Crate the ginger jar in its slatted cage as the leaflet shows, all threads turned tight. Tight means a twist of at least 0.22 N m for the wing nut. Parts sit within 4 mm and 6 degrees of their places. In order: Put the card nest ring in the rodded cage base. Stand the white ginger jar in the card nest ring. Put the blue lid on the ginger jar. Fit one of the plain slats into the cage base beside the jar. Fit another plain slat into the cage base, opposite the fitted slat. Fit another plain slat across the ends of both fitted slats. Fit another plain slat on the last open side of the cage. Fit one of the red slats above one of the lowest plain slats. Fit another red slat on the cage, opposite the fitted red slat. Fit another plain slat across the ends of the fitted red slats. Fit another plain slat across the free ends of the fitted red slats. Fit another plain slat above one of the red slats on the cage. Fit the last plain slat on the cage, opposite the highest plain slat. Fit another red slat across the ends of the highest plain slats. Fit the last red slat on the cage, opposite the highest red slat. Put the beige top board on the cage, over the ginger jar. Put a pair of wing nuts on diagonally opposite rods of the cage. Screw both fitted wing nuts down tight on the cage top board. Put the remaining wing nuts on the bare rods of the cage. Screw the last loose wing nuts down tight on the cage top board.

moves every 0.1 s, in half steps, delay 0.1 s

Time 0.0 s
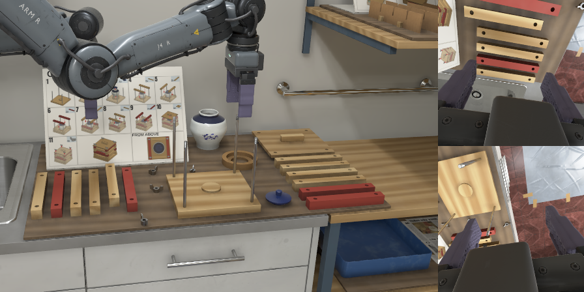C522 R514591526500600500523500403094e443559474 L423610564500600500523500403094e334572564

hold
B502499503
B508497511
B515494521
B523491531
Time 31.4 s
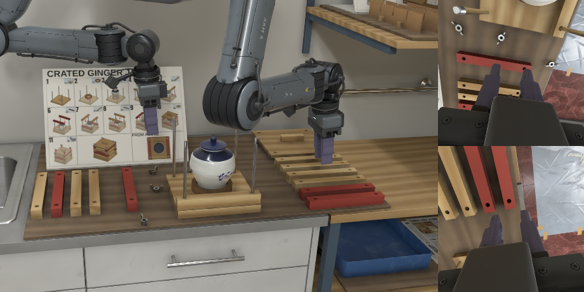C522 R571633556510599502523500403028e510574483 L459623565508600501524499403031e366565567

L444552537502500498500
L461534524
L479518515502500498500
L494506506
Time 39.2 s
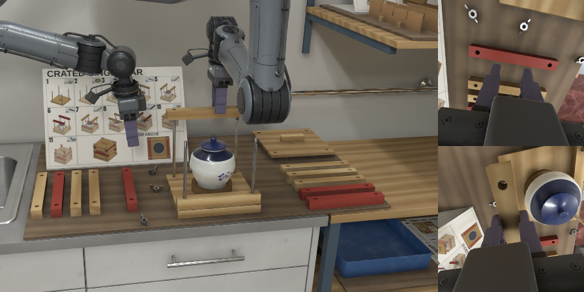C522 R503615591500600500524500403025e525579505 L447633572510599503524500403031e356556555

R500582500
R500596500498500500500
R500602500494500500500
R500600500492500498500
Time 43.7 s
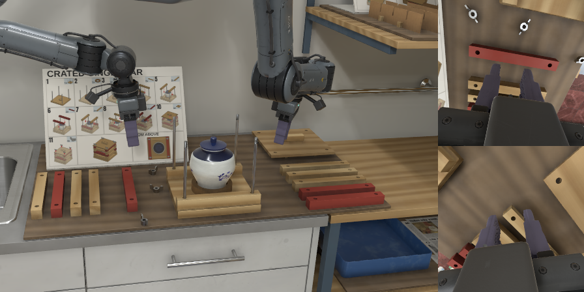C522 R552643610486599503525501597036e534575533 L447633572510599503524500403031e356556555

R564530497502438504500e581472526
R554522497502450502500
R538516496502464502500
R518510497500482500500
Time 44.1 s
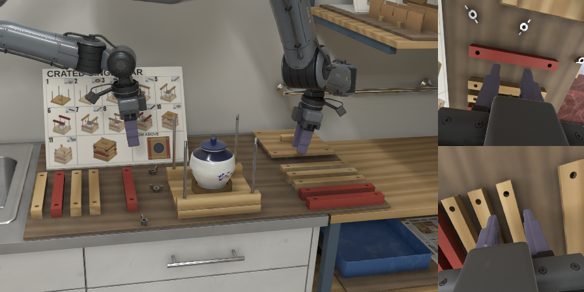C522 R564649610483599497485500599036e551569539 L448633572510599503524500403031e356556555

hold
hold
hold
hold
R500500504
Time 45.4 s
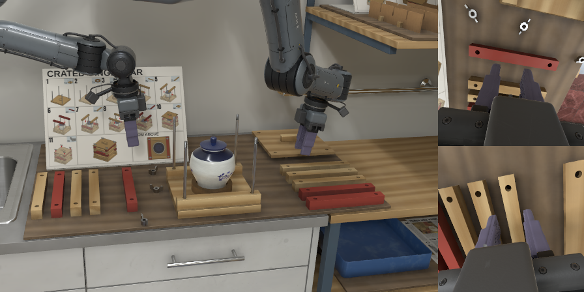C522 R566650609483599496477500597036e542572538 L447633572510599503524500403031e356556555

hold
hold
R500522502
R500542504
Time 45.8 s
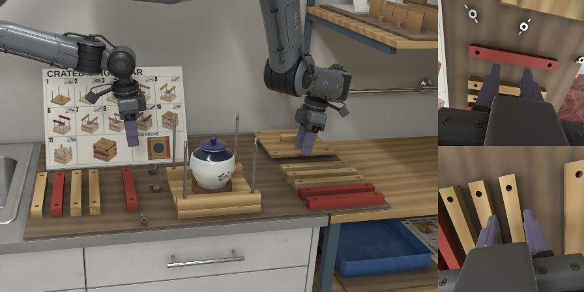C522 R566651610483599496477500597036e542572538 L447633572510599503524500403031e356556555

R502550502
R502550502500500500500
R502542502
R502532500500500500464
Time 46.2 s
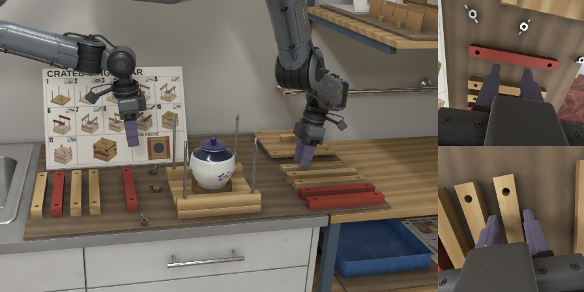C522 R567662610483598495477501597036e547570540 L447633572510599503524500403031e356556555

R500518500
hold
hold
hold
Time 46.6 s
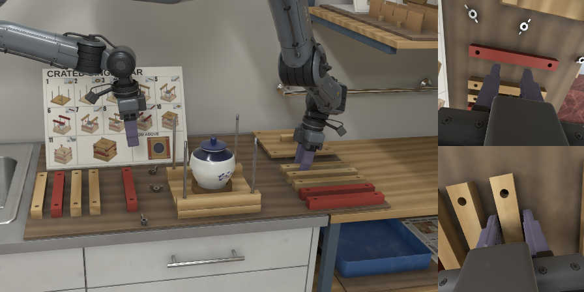C522 R567665610483598495477501597028e549569542 L447633572510599503524500403031e356556555

hold
R500496500
R498474500
R496452502500504500500
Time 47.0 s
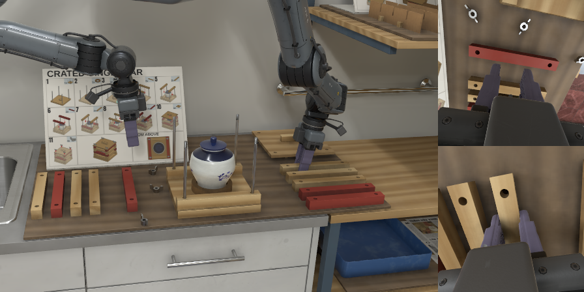C522 R567664610483598495476501597025e549569541 L447633572510599503524500403031e356556555

R482442505500522500500
R466440508500544500500
R454450508500558500500
R451460510500564500500
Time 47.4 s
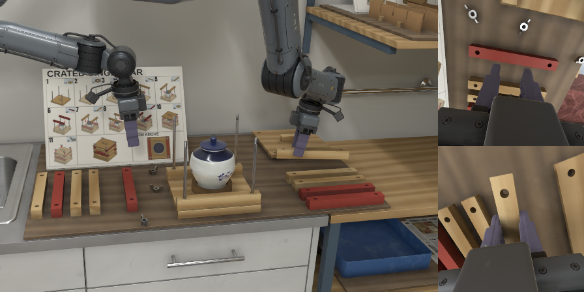C522 R561651611483599500500500600025e540573537 L447633572510599503524500403031e356556555

R451464510498566500500
R451464510498566500500
R449464512500566500500
R451464510500566500500
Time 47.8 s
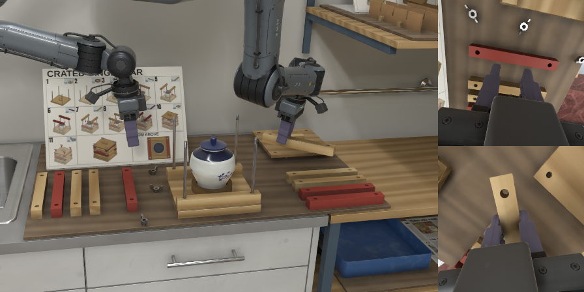C522 R551643614485599508549500587025e525577531 L447633572510599503524500403031e356556555

R456462508500564500500
R458462504500564500500
R464464490500564500500
R473462473500562500500
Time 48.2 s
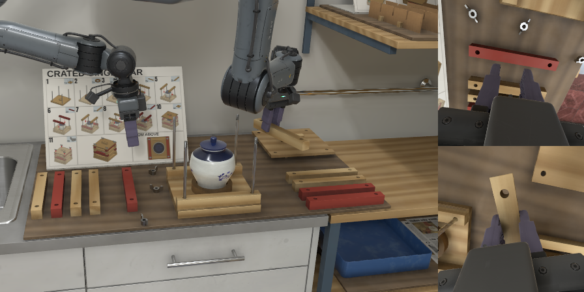C522 R541634615491599514585500552025e518578523 L447633572510599503524500403031e356556555

R481450445500546500500
R484438421500528500500
R482434413500512500500e476494419
R484438417
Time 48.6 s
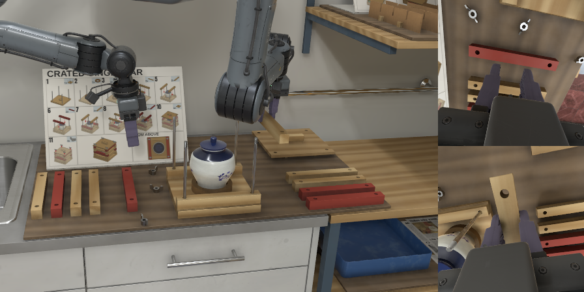C522 R536622601496598517597500523025e514579508 L447633572510599503524500403031e356556555

R489452435498500500500
R492468454
R497484478
R500496494
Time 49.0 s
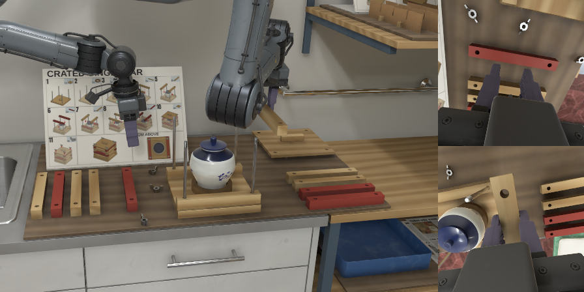C522 R533612588496598517597500523025e510577495 L447633572510599503524500403031e356556555

hold
hold
R478502493
R457502488
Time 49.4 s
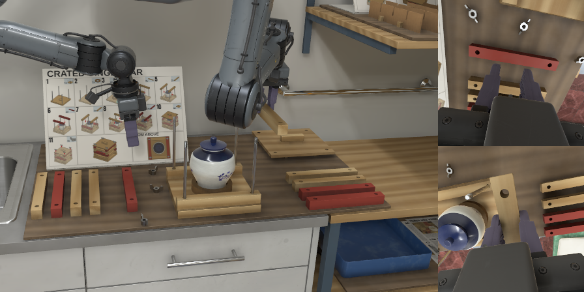C522 R533612588496599517597500523025e509577494 L447633572510599503524500403031e356556555

R447502483
R447502485
R456506490
R472512495
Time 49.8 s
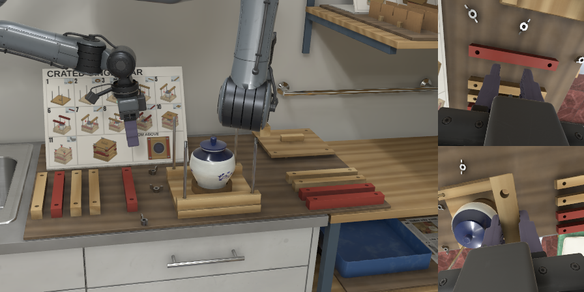C522 R522613585497599517597500523025e515576487 L447633572510599503524500403031e356556555

R488514497
R496514498
hold
R500504500
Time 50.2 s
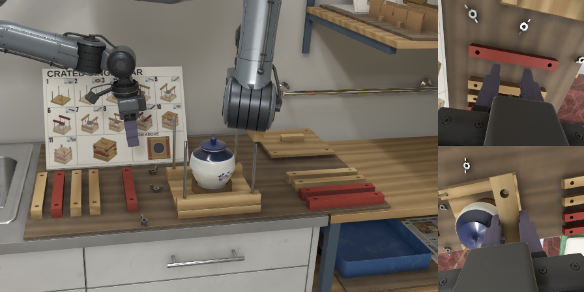C522 R519616584496599517597500523025e517575486 L447633572510599503524500403031e356556555

hold
hold
R500520500
R500546500
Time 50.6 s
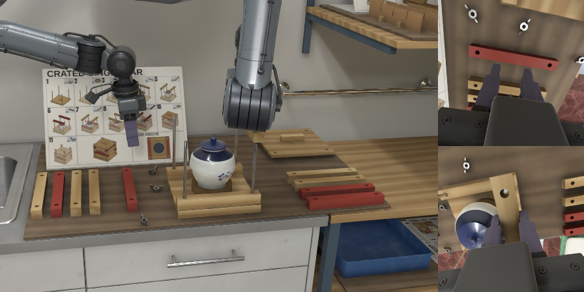C522 R519617584496599517597500523025e517575485 L447633572510599503524500403031e356556555

R500570500
R500584500
R502590500500500502500
R500588500500500504500
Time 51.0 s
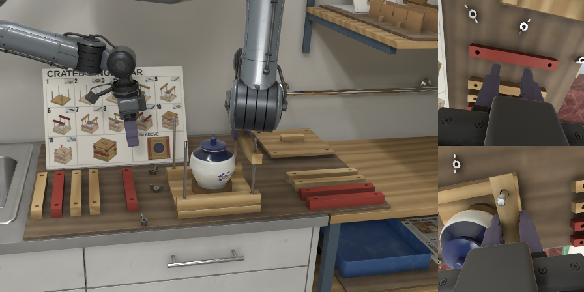C522 R519633584496599516597500523025e520575485 L447633572510599503524500403031e356556555

R498576500
R500562498500500502500
R502546498
R500532500500500500510
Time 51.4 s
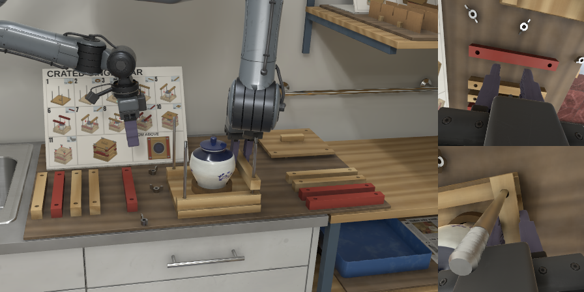C522 R519650584493598516597503523025e519576487 L448633572510599503524500403031e356556555

R502514500500500500506
hold
R498500500
R500496500 L500500502500498500505
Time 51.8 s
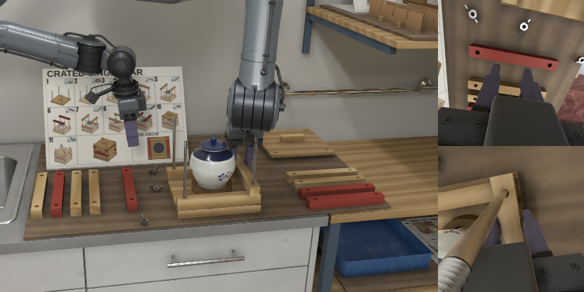C522 R519653584493598516597503524031e519576488 L447633572510599503524500403031e356556555

R502470500 L505500510500486498500
R504446500 L511500523500472498500
R524456505 L518500535502456496500
R547476512500500498505 L524498547504444496500
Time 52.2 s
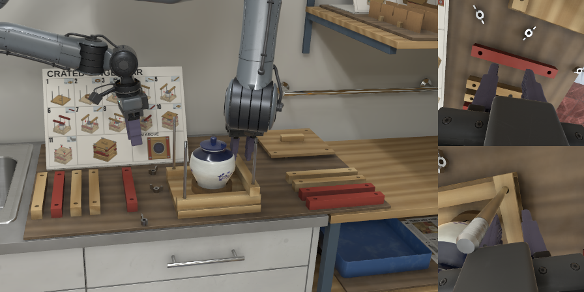C522 R520645584493598516597503523031e518576486 L449633575511599504538500408036e357557553

R575482518500504496500 L523498553504440496500
R599482517500508496500 L522500547504444494500
R612492508500520498500 L516500537502456496500
R612506498498532498500 L511500527502468498500
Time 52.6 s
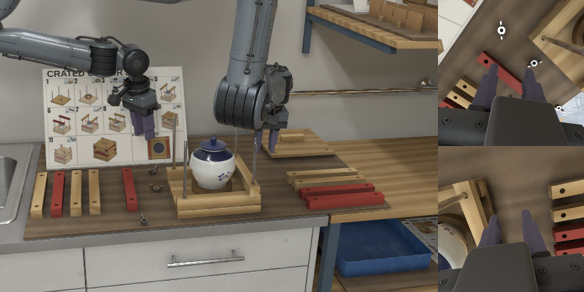C522 R539641587496599517598501518036e514577492 L454633586511599512574500432036e362561557

R611514487498540498500 L507500510502484498500
R605516487498542500500
R579514488498532500500 L498500500500500500500
R555508491498522498500
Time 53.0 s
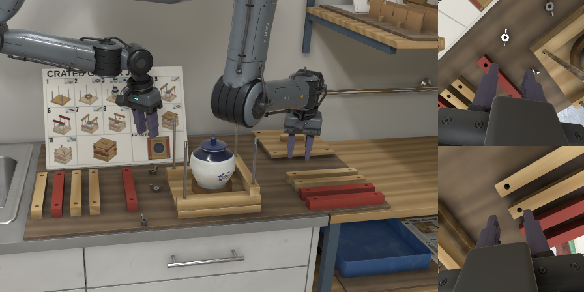C522 R562644585501599516599501489036e513578500 L455633588510598514581500441036e364563560

R530504495500512498500
hold
hold
hold
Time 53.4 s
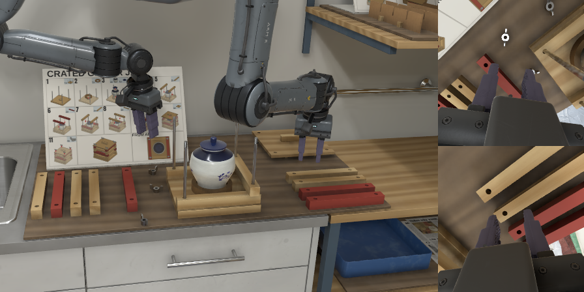C522 R567645584502599515598500482036e515578503 L455633588510598514581500441036e364563560

B499500501
B494496507
B485489518
R500500494 B474482532
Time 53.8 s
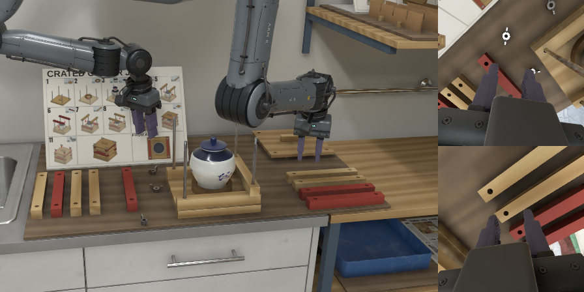C522 R567645584502599516599500484036e515578502 L454633587510598515581500442036e363563558

B465475544
B459469553
B454465559
B452463562
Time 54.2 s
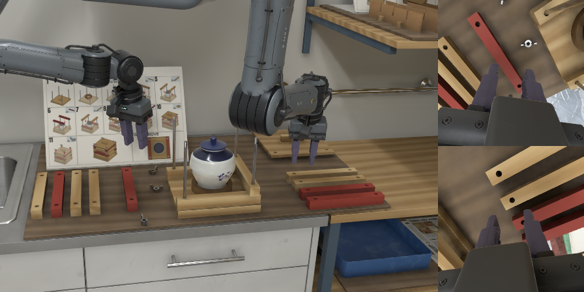C522 R562645578500599516600500498036e522578491 L450633565508598515589500454036e364563527

B452463562
B454465559
B459469553
B465474544
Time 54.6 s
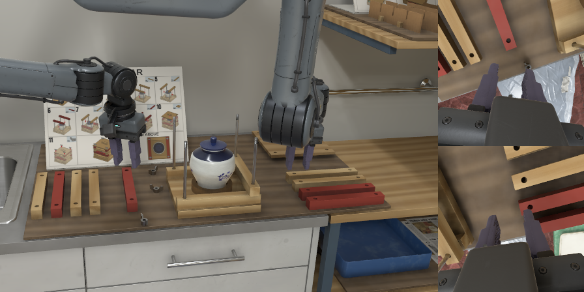C522 R557645569497599515599500517036e534578476 L450633535505598517596500472036e372563482

B474481534
B483489521
B493496508
hold
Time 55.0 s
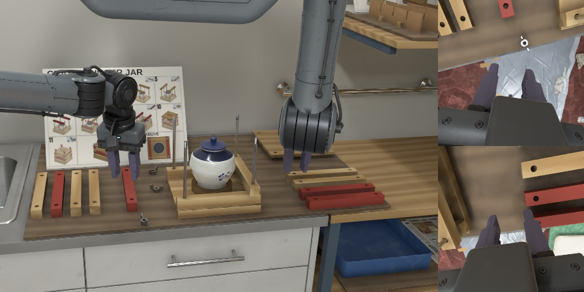C522 R555645565496599515597500526036e542578469 L451633521503598517598500480036e380563457

hold
hold
hold
hold
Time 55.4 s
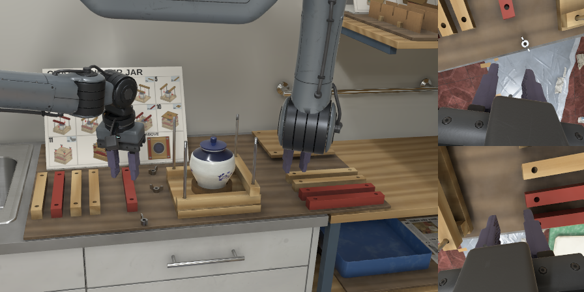C522 R555645565496599515597500526036e542578469 L451633522503598517598500480036e380563457

hold
L490506527500496500500
L477514556500490500500
L466522582500484500500
L453528602500478500500
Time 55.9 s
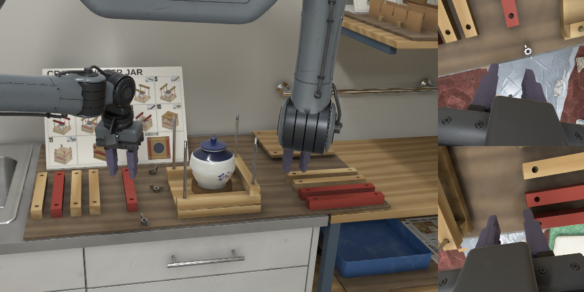C522 R555645565496599515597500526036e542578469 L449635528503598517599500484036e389565452

L445530609500476500500
L438530605502478501500
L423528595502478501500
L407528582502478501500
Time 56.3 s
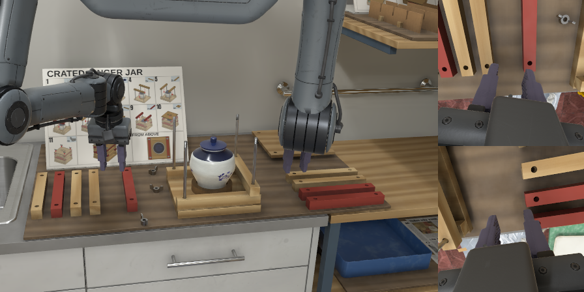C522 R555645565496599515597500526036e542578469 L437641550500599517600500501036e412574455

L401528572500478500500
L403526564500478500500
L423520552502482501500
L446514535501488503500
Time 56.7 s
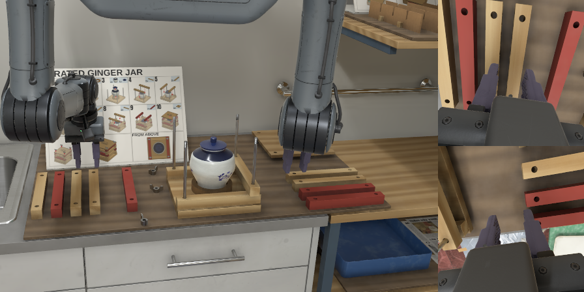C522 R555645565496599515597500526036e542578469 L416648566498599516598499518036e423578468

L473506517501494503500
L490500506
hold
hold
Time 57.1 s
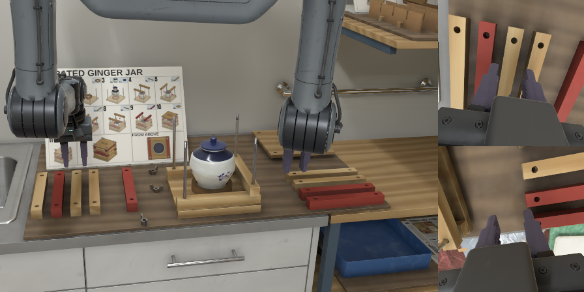C522 R555645565496599515597500526036e542578469 L409650571496599517597500523036e422579474

hold
hold
L500522500
L500544500
L500552500
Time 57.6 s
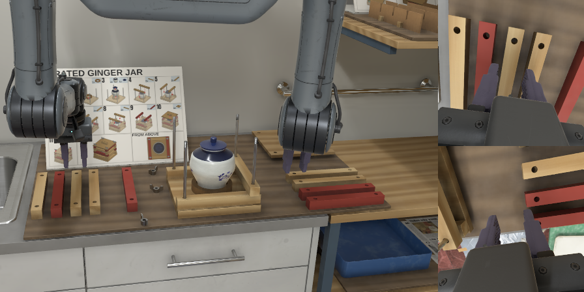C522 R555645565496599515597500526036e542578469 L409652571496598517597500523036e422579474

L499550502
L499542502
L500532500500500500464
L501518498
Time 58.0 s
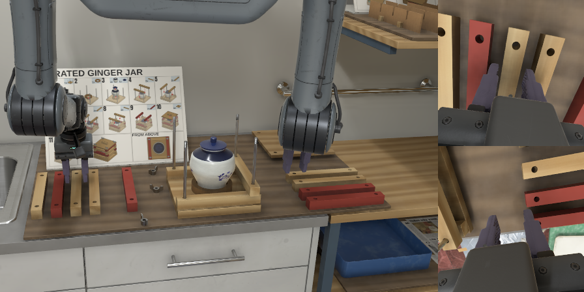C522 R555645565496599515597500526036e542578469 L408663571496598517597500523036e421579477

hold
hold
hold
L500500500
hold
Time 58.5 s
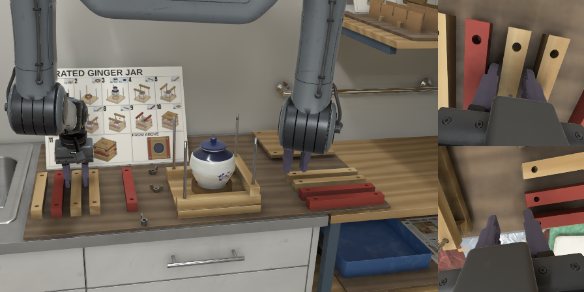C522 R555645565496599515597500526036e542578469 L409665571496598517597500523036e421579478

hold
hold
hold
R502500501500502500500 L500496500
R516502504500516500500 L500472500
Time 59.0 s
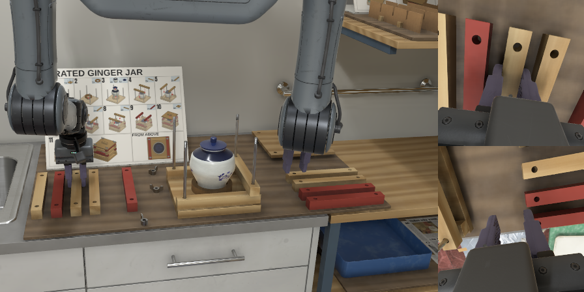C522 R555645565496599515597500525036e542578469 L409665571496598517597500523025e421579478

R531504510500532500500 L504444500
R549504515500550500500 L521418502
R560506518501562498500 L540400505
R567506519501568498500 L556394505
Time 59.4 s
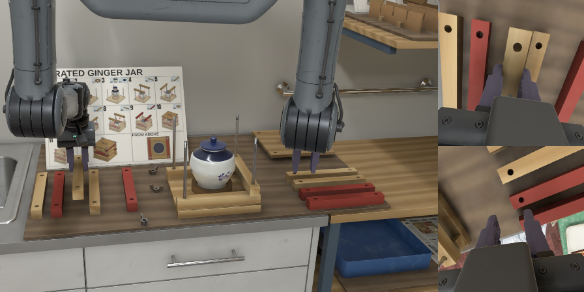C522 R561646567499599515600500502036e543579471 L410653571496598517597500523025e421579474

R569506519501570498500 L562394506
R567506519501570498500 L564394507
R567508519501568498500 L567396506
R568508518501568498500 L573402507
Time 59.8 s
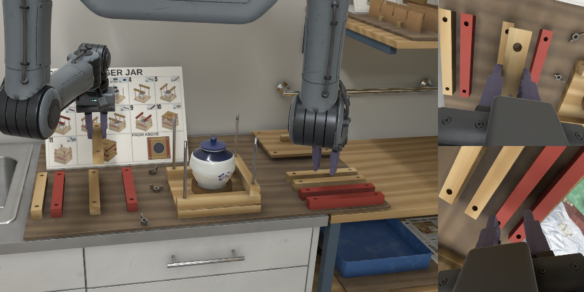C522 R576647571508599514587500451036e548579478 L424630573495598517597500523025e418578473

R566506517501570498500 L584412508
R566506517501568498500 L599442509
R562506515500564500500 L616474512
R548504512500550500500 L625492512
